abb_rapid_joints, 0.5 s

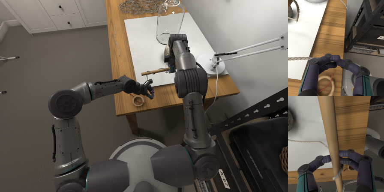R joints 127 0 -15 52 12 -76 170, 444 -231 897, 0 -1 -100, -100 3 0, 10, tips 0 -12 84, 8 9 85, -8 10 85. L joints 116 7 60 90 -34 -25 53, 341 -119 866, 4 -70 -71, -100 -6 0, 0, tips 0 6 84, 8 2 84, -8 -2 85. Torso joints 191. Camera 44 -13 1412, 47 -9 -88, -19 -98 0
T_ROB_R: MoveAbsJ [126.7,-0.1,-14.7,51.6,11.8,-76.3,170.0], vmax, fine, tool0;
T_ROB_R: g_MoveTo 10.5;
T_ROB_R: Set_thumb [0.0,-12.1,83.6];
T_ROB_R: Set_index [7.6,9.5,84.8];
T_ROB_R: Set_middle [-7.6,9.8,85.1];
T_ROB_L: MoveAbsJ [115.7,6.6,60.1,89.8,-33.7,-25.1,52.6], vmax, fine, tool0;
T_ROB_L: g_MoveTo 0.0;
T_ROB_L: Set_thumb [0.0,6.0,83.6];
T_ROB_L: Set_index [7.6,1.5,84.0];
T_ROB_L: Set_middle [-7.6,-2.3,85.1];
Set_torso [191.4];

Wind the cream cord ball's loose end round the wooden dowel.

T_ROB_R: g_MoveTo 0.0;
T_ROB_R: Set_thumb [0.0,-1.2,76.5];
T_ROB_R: Set_index [7.6,1.4,79.6];
T_ROB_R: Set_middle [-7.6,-0.2,79.4];
T_ROB_L: MoveAbsJ [116.9,6.2,59.9,89.9,-33.4,-25.7,53.4], vmax, fine, tool0;
T_ROB_L: Set_thumb [0.0,4.5,82.4];
T_ROB_L: Set_index [7.6,1.8,83.8];
T_ROB_L: Set_middle [-7.6,0.2,83.2];
